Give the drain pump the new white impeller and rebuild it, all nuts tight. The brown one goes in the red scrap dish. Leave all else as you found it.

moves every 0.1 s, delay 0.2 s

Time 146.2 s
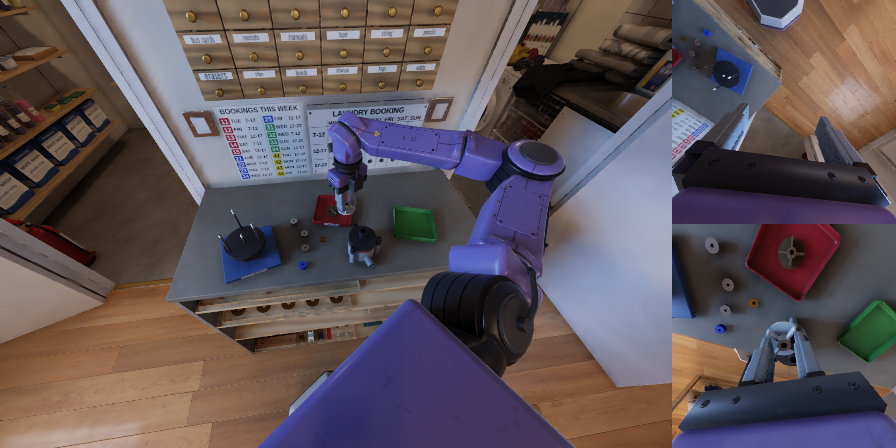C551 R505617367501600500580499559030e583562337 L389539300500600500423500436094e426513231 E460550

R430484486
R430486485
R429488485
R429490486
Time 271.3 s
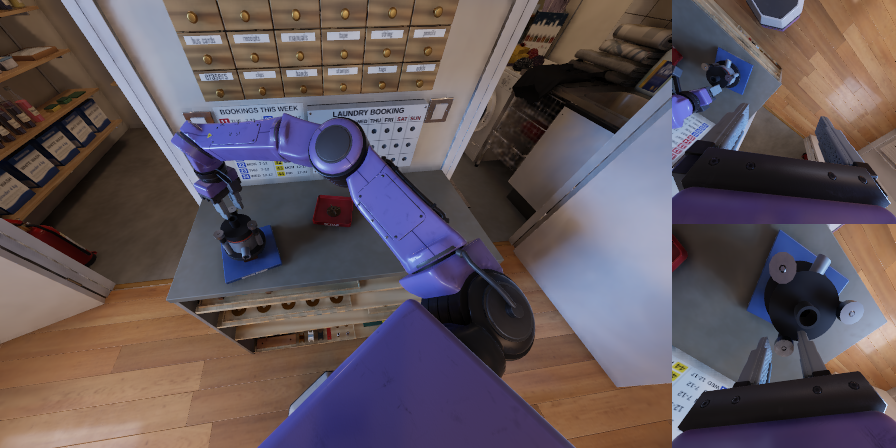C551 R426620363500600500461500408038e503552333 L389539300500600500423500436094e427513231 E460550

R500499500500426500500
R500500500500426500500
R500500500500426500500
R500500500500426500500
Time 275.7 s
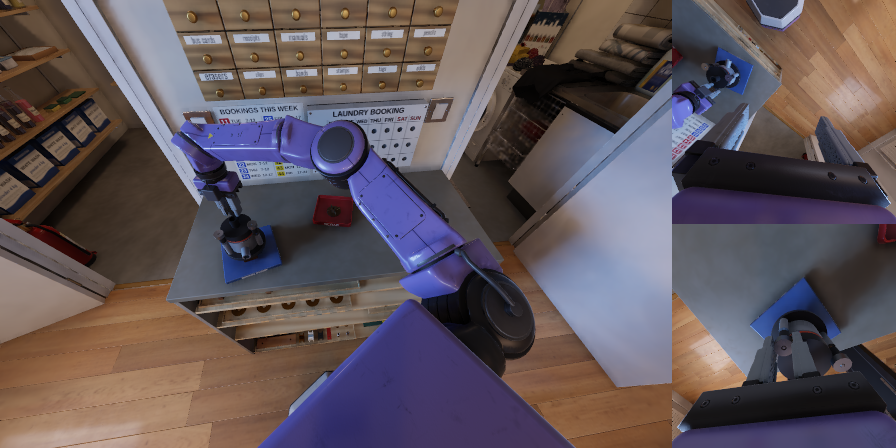C551 R426620363500600500597500477024e504554333 L389539300500600500423500436094e427513231 E460550

R501499500500574500500e499495498
R501499500500574500500
R501499500500574500500
R501499500500574500500
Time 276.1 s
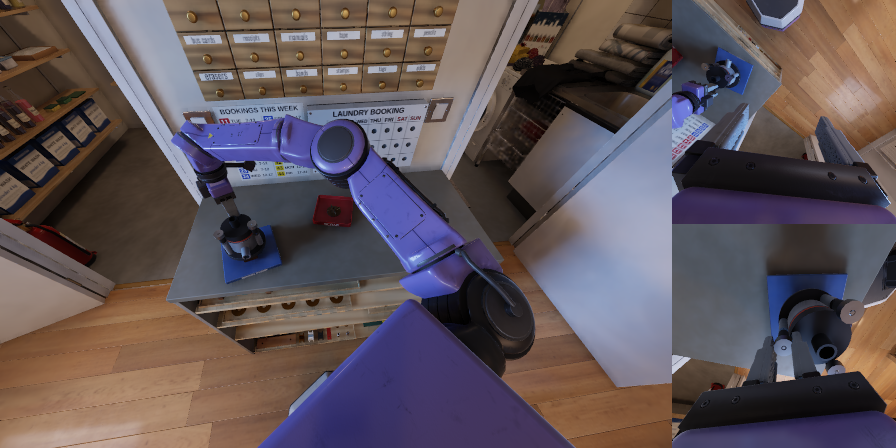C551 R426620363500600500543500410024e504553333 L389539300500600500423500436094e427513231 E460550

R501499500500570500500
R501499500500550500500
R501499500500522500514
R501499500500483500500
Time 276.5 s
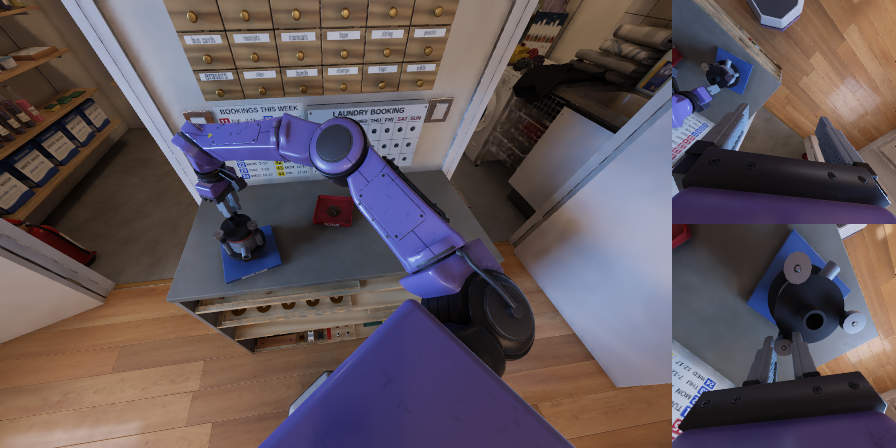C551 R426620363499600500459500409024e503552333 L389539300500600500423500436094e427513231 E460550

R501500500500452500500
R500500499500433500500
R500500500500427500500
R499500499500426500500
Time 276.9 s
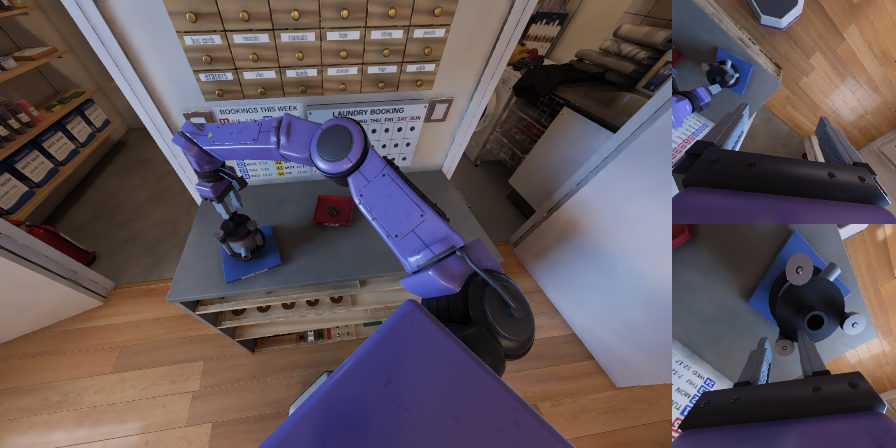C551 R426620364499600500480500402038e503552333 L389539300500600500423500436094e426513231 E460550

R500501500500426500500
R500500499500426500500
R500500500500426500500
R500499500500426500500
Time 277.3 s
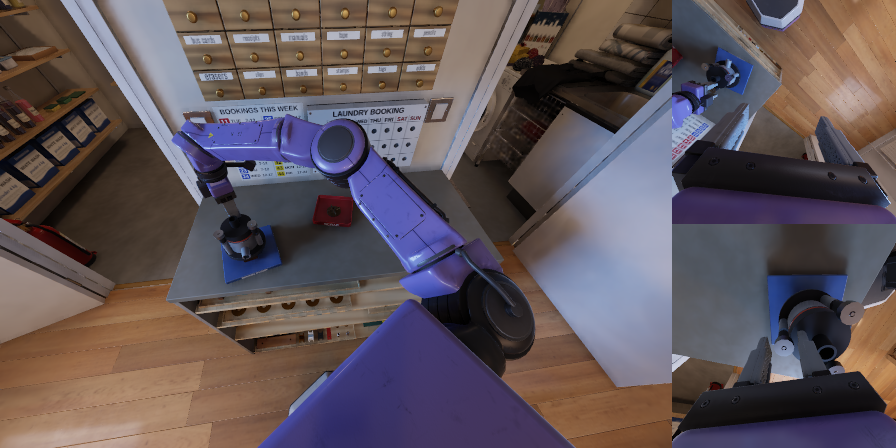C551 R426620363499600500563500422038e504553333 L389539300500600500423500436094e427513231 E460550

R500500500501426500500
R500500500501426500500
R500500500500426500500
R500500500500426500500
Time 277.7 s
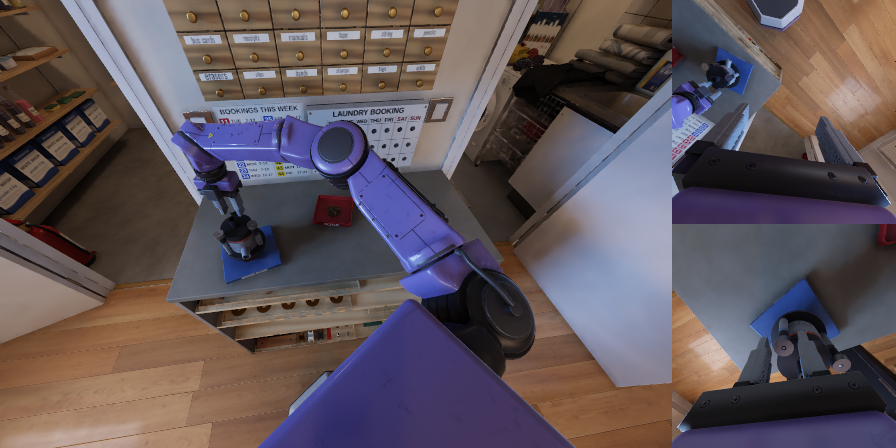C551 R426620363500600500600500500038e503554333 L389539300500600500423500436094e427513231 E460550

R500500500500426500500
R500500500500426500500
R500500500500426500500
R500500500500426500500
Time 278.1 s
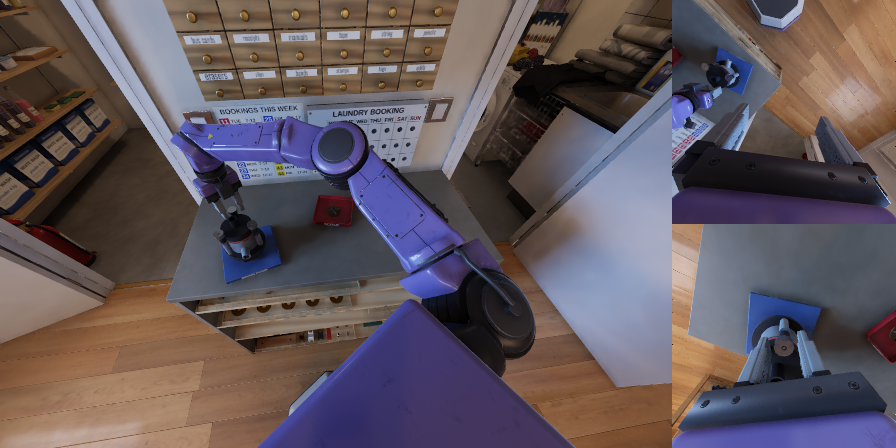C551 R426620363500600500563500578038e504554334 L389539300500600500423500436094e427513231 E460550

R500500500500426500500
R501499500500426500500
R500499500499426500500
R500500500499426500500
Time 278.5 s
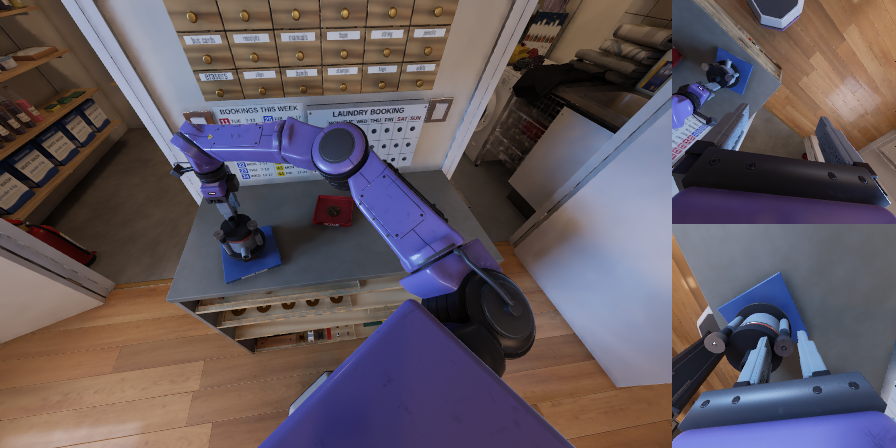C551 R426620363500600500479500598038e504555334 L389539300500600500423500436094e427513231 E460550

R500500500500426500500
R500500500500426500500
R500499500500430500500
R500500500500451500500
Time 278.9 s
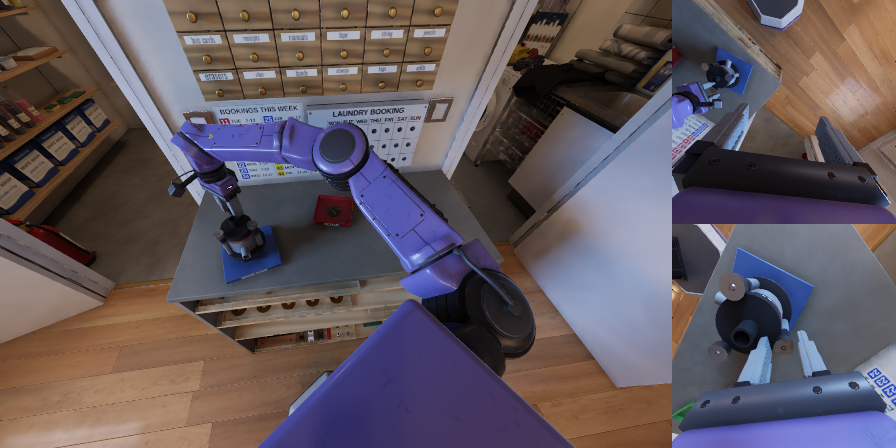C551 R426620363500600500410500545038e504555334 L389539300500600500423500436094e427513231 E460550

R500500500500475500500e500497498
hold
hold
hold
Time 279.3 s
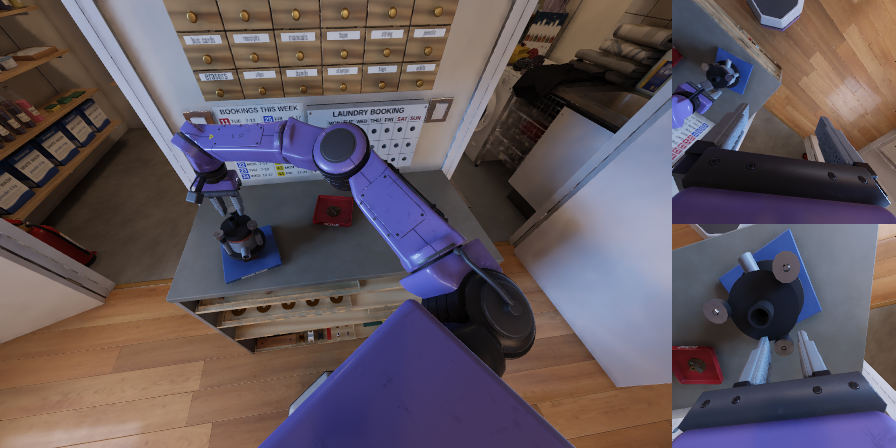C551 R426620363500600500400500492038e504555334 L389539300500600500423500436094e426513231 E460550

R501500499500525500462
R501500499500549500500
R501500499500569500500
R500500499500573500500
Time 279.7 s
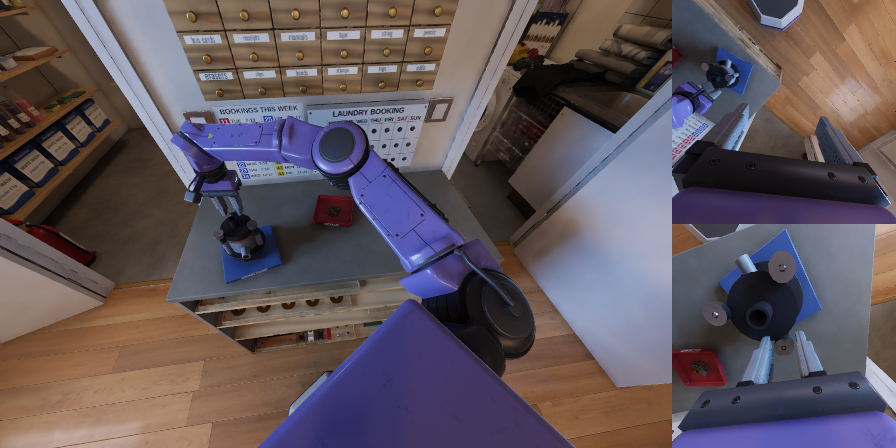C551 R426620363500600500400500505025e504554334 L389539300500600500423500436094e427513231 E460550

R500500499500574500500
R500500499500574500500
R500500499500574500500
R500500499500574500500
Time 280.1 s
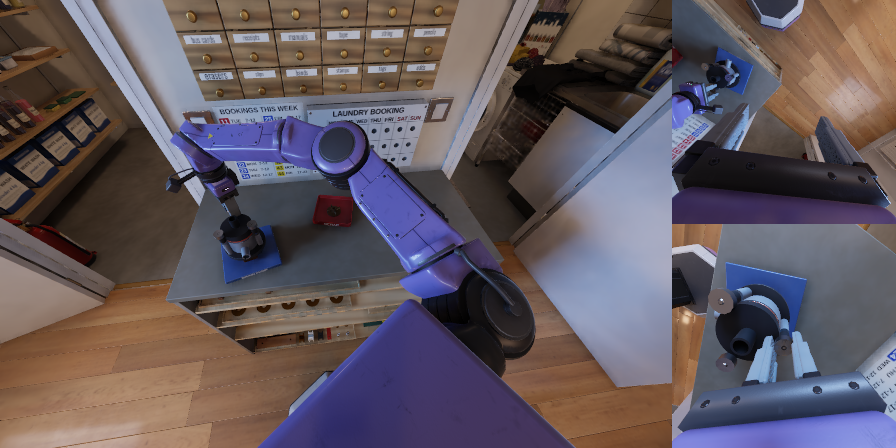C551 R426620363500600500440500580025e504554334 L389539300500600500423500436094e426513231 E460550

R500500500500574500500
R500500500500574500500
R500500500500574500500
R500500500500574500500e500496498
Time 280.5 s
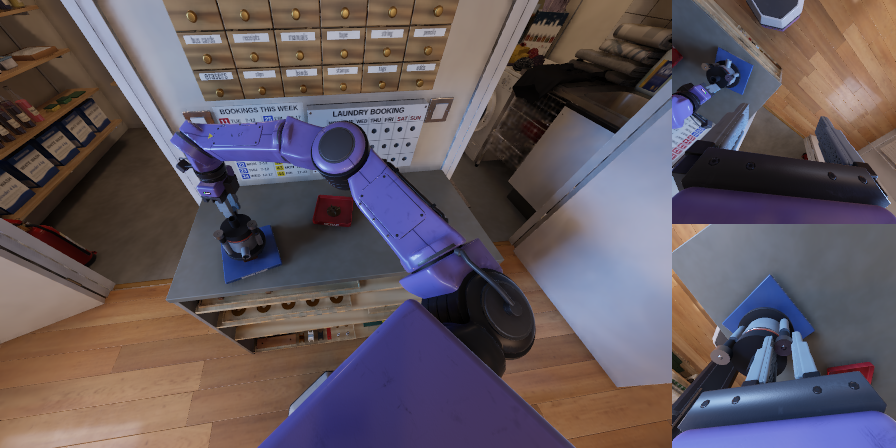C551 R426620363500600500524500597025e504554334 L389539300500600500423500436094e426513231 E460550

R500500500500574500500
R500500500500574500500
R500500500500575500500
R500500500500574500500
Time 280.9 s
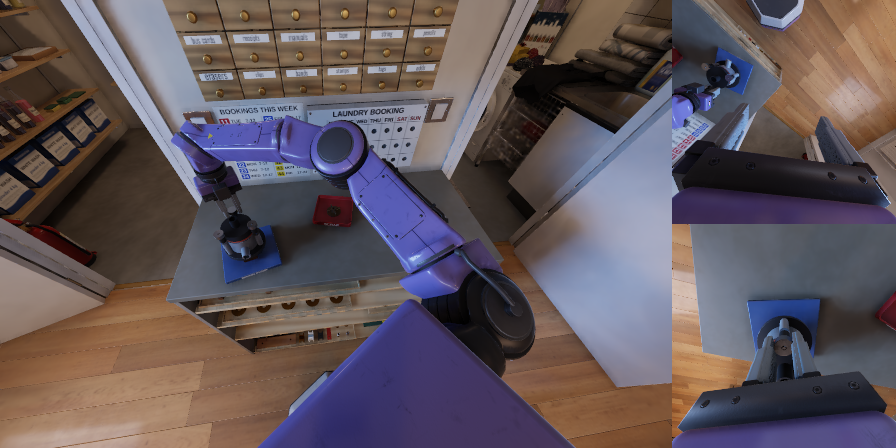C551 R426620363500600500591500542025e503554333 L389539300500600500423500436094e426513231 E460550

R500500500500574500500
R500500500500574500500
R500500500500574500500
R500500500500574500500
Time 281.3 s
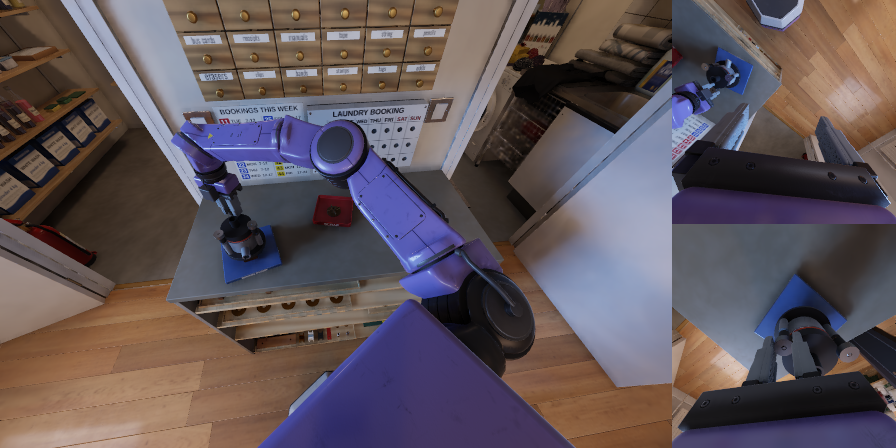C551 R426620363500600500590500456025e503553333 L389539300500600500423500436094e427513231 E460550

R500500500500574500500
R500500500500574500500
R501500500500574500500
R501500500500570500500e499496498
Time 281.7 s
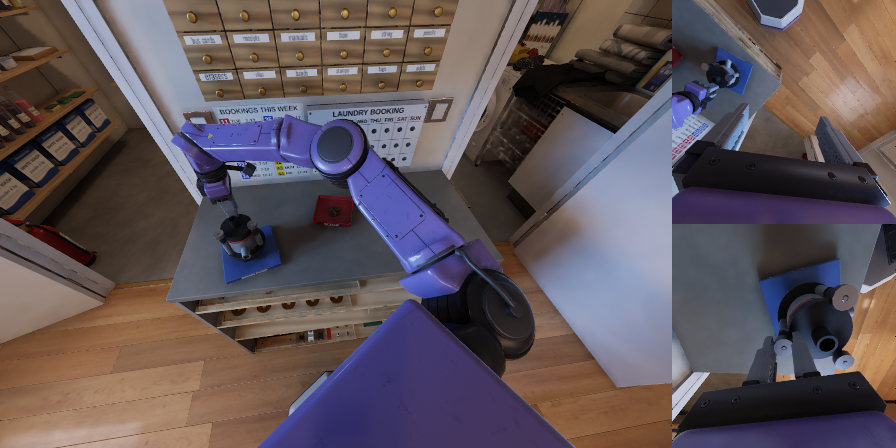C551 R426620363500600500522500403025e503553333 L389539300500600500423500436094e427513231 E460550

R501500500500550500500
R501500500500522500513
R500500499500483500500
R500500500500452500500
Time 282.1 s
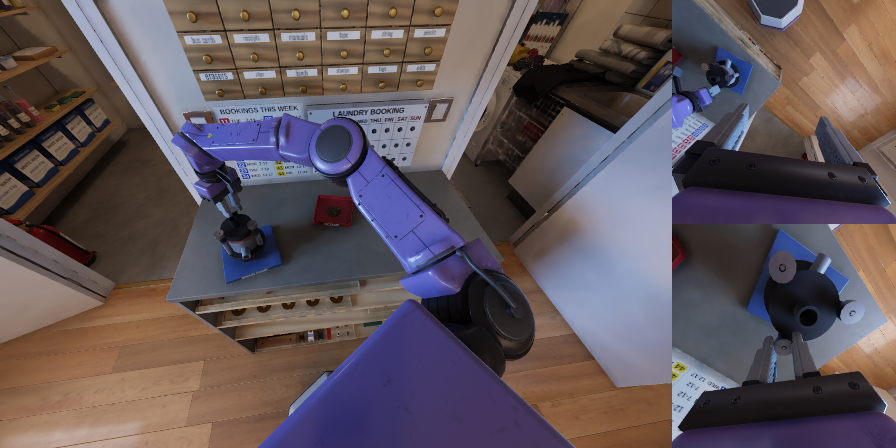C551 R426620363500600500450500413025e503552333 L389539300500600500423500436094e427513231 E460550

R500500500500433500500
R500500500500427500500
R500500499500426500500
R500500499500426500500
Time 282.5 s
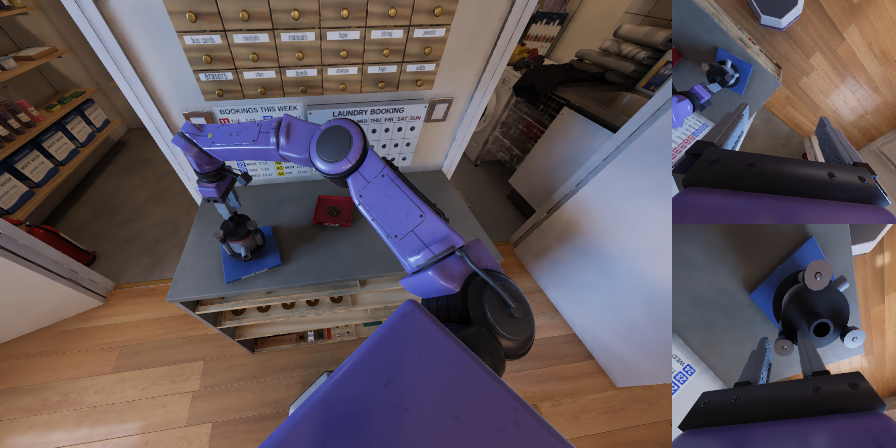C551 R426620363500600500501500400038e503552333 L389539300500600500423500436094e426513231 E460550

R501500500500426500500
R500500500500426500500
R500500500500425500500
R500500500500425500500
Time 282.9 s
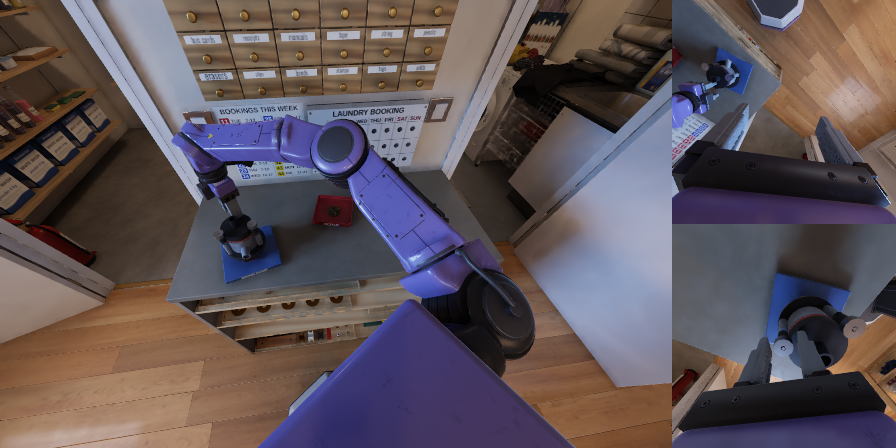C551 R426620363500600500579500438038e504553333 L389539300500600500423500436094e427513231 E460550

R500500500500426500500
R500499500500426500500
R500499500500426501500
R500500500500426501500
